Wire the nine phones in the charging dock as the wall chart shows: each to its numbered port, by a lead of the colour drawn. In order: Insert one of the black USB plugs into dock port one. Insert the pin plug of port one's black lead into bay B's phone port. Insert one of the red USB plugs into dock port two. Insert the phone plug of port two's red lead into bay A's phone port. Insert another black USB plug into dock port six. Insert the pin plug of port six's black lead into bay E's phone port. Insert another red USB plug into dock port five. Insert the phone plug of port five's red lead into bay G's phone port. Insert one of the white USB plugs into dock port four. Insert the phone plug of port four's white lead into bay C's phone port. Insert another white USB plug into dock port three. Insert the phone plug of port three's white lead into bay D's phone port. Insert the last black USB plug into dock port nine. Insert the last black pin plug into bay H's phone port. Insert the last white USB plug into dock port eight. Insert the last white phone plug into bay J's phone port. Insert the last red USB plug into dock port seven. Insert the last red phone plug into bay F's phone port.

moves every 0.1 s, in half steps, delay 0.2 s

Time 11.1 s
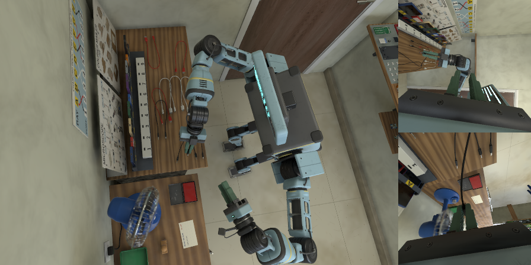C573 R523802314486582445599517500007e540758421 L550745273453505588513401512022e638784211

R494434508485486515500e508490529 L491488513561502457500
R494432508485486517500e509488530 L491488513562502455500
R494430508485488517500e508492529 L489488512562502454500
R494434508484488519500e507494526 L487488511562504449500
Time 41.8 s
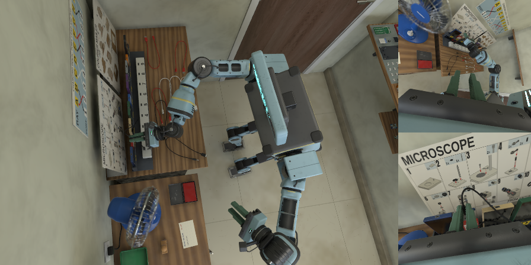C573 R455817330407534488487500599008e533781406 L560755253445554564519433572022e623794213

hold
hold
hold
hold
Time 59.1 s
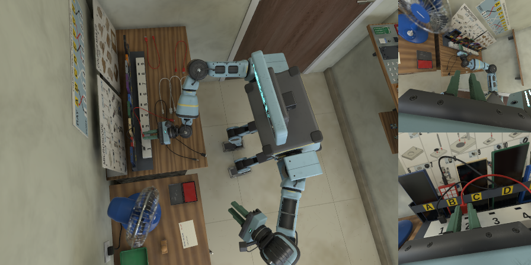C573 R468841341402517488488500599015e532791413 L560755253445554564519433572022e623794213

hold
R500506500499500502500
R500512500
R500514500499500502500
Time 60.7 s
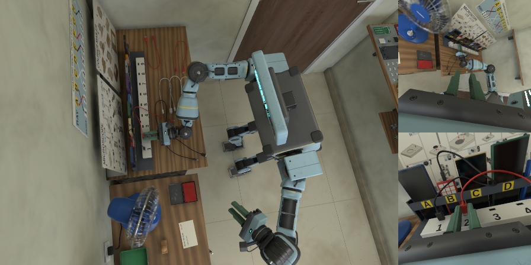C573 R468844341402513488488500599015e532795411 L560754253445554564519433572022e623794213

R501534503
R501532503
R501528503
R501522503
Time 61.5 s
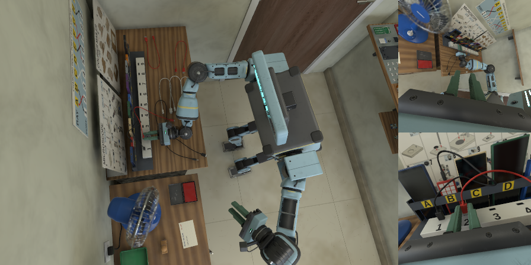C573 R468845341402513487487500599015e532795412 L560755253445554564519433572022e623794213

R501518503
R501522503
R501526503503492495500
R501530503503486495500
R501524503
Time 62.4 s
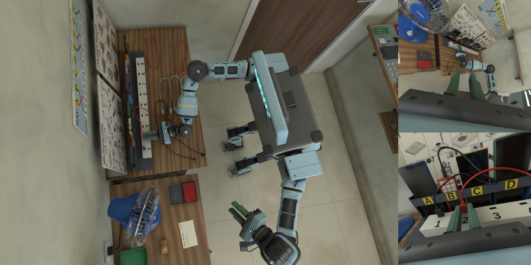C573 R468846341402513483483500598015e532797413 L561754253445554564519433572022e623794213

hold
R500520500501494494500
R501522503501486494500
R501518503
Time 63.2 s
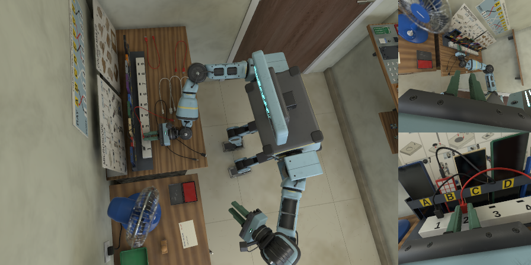C573 R468846341402514488488500599015e532798413 L560755253445554564519433572022e623794213

hold
R502502501501500498512
hold
hold
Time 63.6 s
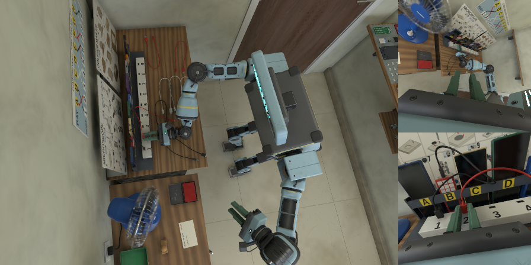C573 R468846341402515488488500599015e532798413 L560755253445554564519433572022e623794213

hold
hold
hold
R504498502
R523496503
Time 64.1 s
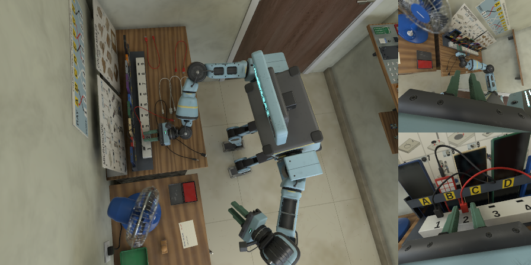C573 R468846341402516488488500599027e532798413 L560754253445554564519433572022e623794213

R548492507
R573488511
R588484517502504496500e499482511
R588482525510516485500
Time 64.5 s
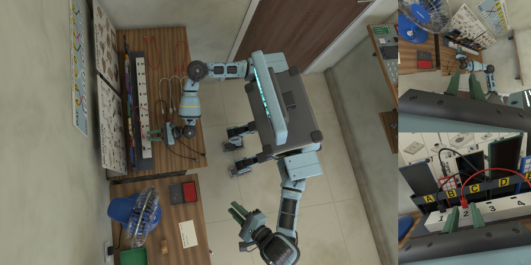C573 R478845342402516488487500599027e532797416 L560755253445554564519433572022e623794213

R578482536520528474500
R547486540527536465500
R520486540529540457500
R508488540528540451500e503472477
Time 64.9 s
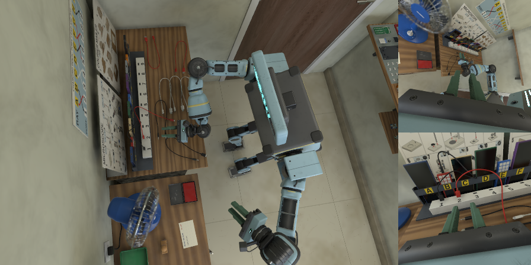C573 R494841349406533507504488599027e532792414 L560754253445554564519433572022e623794213

R508488540525538448500e505454478
R510486537517534441500e507436486
R513486536508530437500e509436496 Le503498499
R514486534497526436500e505460512
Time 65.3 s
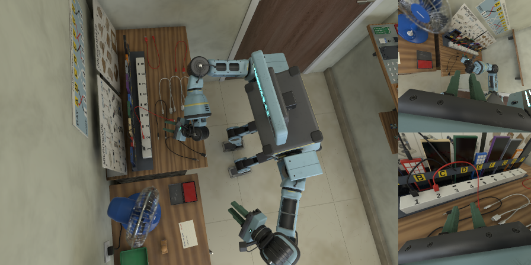C573 R496838357431562538521466592027e533783410 L560755253445554564519433572022e624794213

R515488532492522433500e502478522
R515484528485518434500e502482530
R515484523477512436500
R514484521466508440500
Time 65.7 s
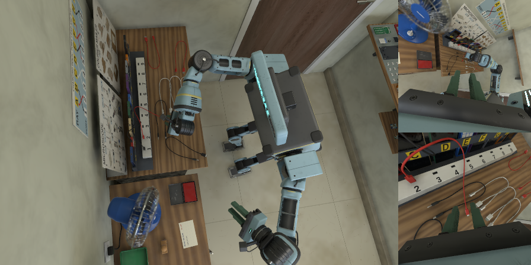C573 R499835364475587541518462591027e534776415 L560755253445554564519433572022e624794213

R515488519459504445500
R512490515457502448500
R511502513460502452500
R511534510469502464500e499544533
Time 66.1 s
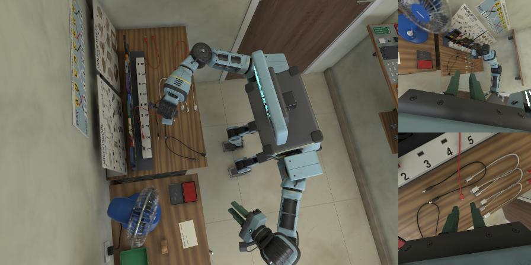C573 R502832368515598514509485598027e533781426 L560754253445554564519433572022e624794213

R510562507481502476500e501544525
R509572505490500488500e501542516
R506566501e498534504
R504560500e498528499
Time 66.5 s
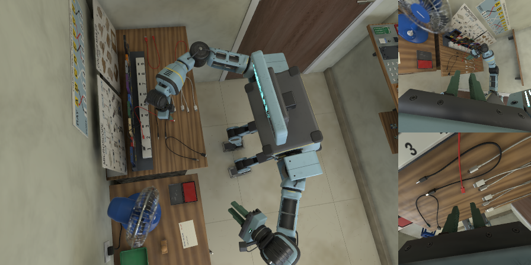C573 R504842369534594497508500600027e533790431 L560754253445554564519433572022e624794213

R503546499
R503526499
hold
hold
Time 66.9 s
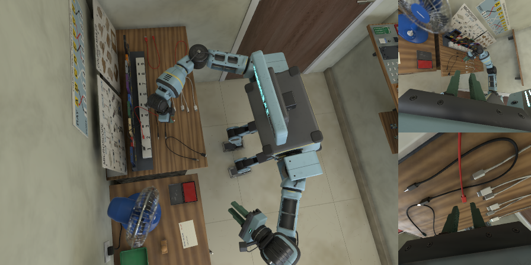C573 R505852369534594497508500600027e533795432 L560755253445554564519433572022e624794213

hold
R496506503501504507500
R494514503502506514500
R495518502500506518500
R495518502501504516500
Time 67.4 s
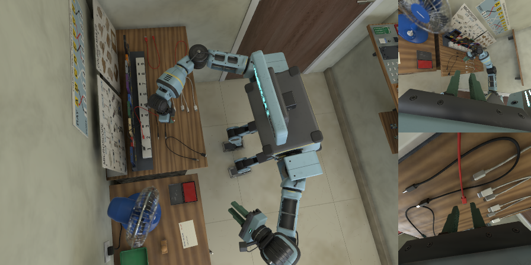C573 R504853370531595497510500599027e533795433 L560755253445554564519433572022e624794213

R496520503502504510500
R498522499500502504500
R498518499
R500514500
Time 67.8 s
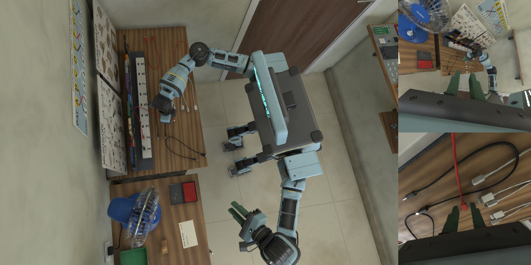C573 R503857370521598497513500599027e534796436 L560755253445554564519433572022e624794213

hold
hold
hold
R500504500501500498473
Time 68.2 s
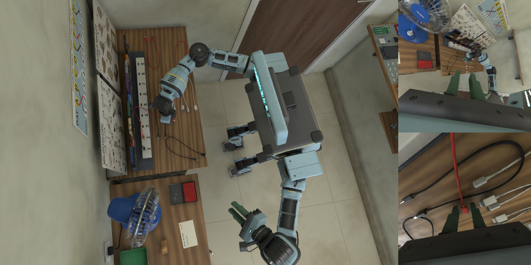C573 R503859370521598497513500599027e534797436 L560755253445554564519433572022e624794213

R500500500
R501500503500500500500
R501500503
hold
hold
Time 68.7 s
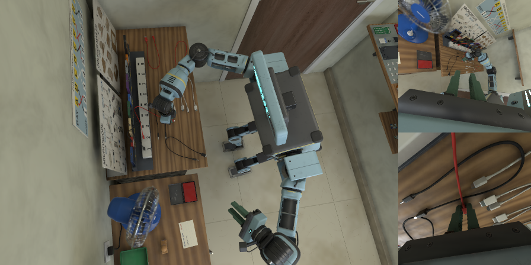C573 R503859370521598497513500599011e534797436 L560755253445554564519433572022e624794213

hold
hold
R500476500
R497448496501500503500e500468500
R489422483502500513500e501448494
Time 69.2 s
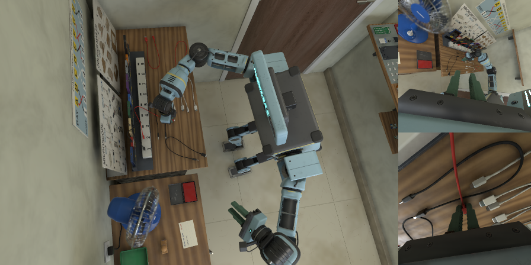C573 R503857370521598497513500599011e534796436 L560755253445554564519433572022e624794213

R481410468503498524500
R469410443506496541500
R455414422508496558500
R448418410509496565500
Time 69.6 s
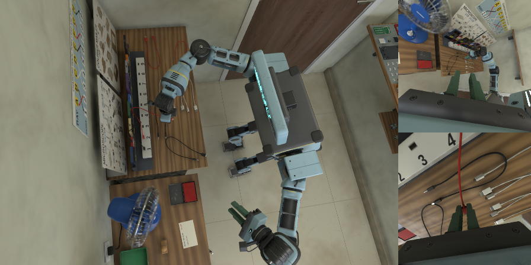C573 R499839363503600500512500599011e534785431 L560755253445554564519433572022e624794213

R447418407507496569500e509434421
R447416407503492572500
R449414408502488571500
R450416406498484569500
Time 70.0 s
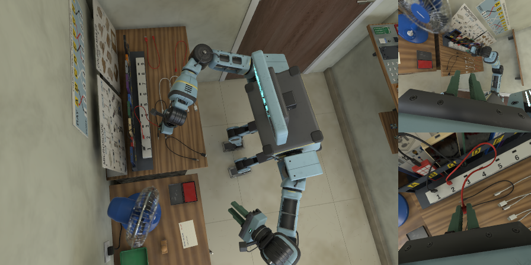C573 R487822344455589505509499600011e535771415 L560755253445554564519433572022e624794213

R450416404496480568500
R450416404496478568500
R449424408495480565500
R437460427496484547500e512510447
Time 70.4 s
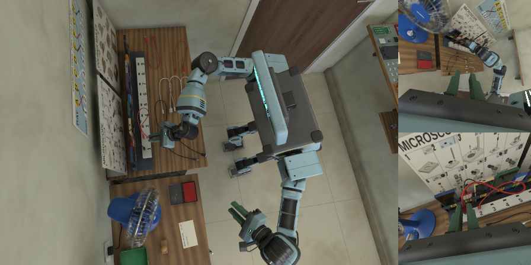C573 R477803324418557496496501600011e538766401 L560755253445554564519433572022e624794213

R426502452497490528500
R429532477499494515500
R444548491
R463550497
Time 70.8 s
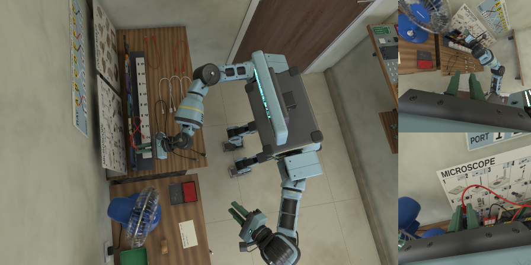C573 R462801312407534489488500599011e539771391 L560755253445554564519433572022e624794213

R482542500
R493526501
hold
hold
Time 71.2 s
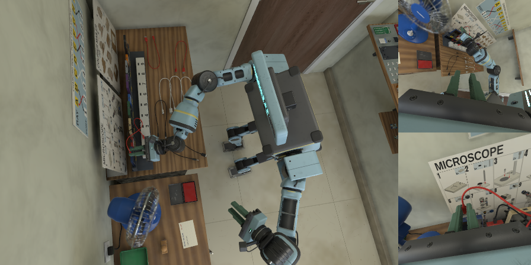C573 R457809312407534488487500599011e538777389 L560755253445554564519433572022e624794213

hold
R502506501
R502510501
R500512500
R500510500
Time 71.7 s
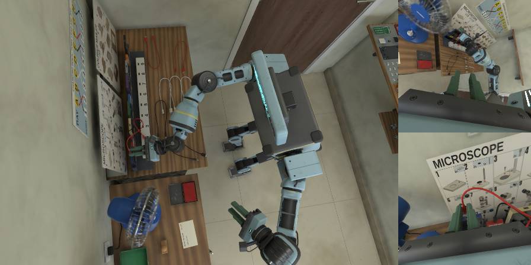C573 R457810312407534488487500599011e538778389 L560755253445554564519433572022e624794213

R500510500
R500508500
R500508500
R500510500
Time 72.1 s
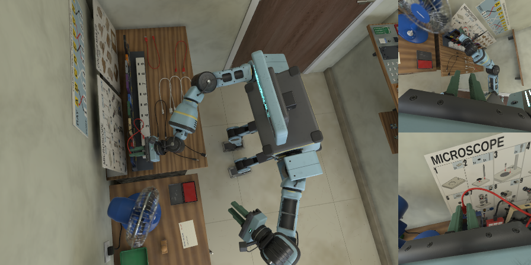C573 R458812312407534488487500599011e538779388 L560755253445554564519433572022e624794213

R498514499
R498514499
R498514499
hold
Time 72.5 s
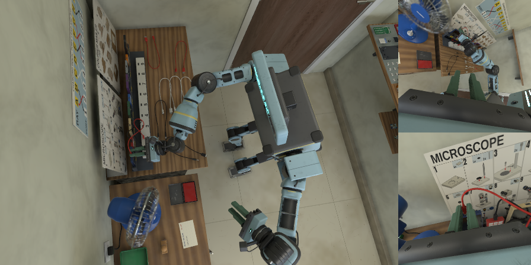C573 R458813312406533488487500599011e538780388 L560754253445554564519433572022e624794213

hold
R497520501
R497524501
R497524501
hold
